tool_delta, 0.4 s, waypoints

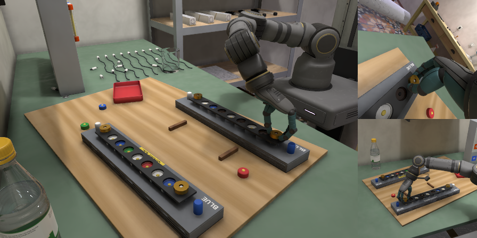R 224 342 559, -1 100 0, 73 1 -68, 21, tips 14 22 104, 17 55 105, 4 55 104. Base. Camera 411, -1 47 88, 100 3 0

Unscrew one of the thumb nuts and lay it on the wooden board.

R500499500500500417485t499519494i500485495m500493497 B500500500
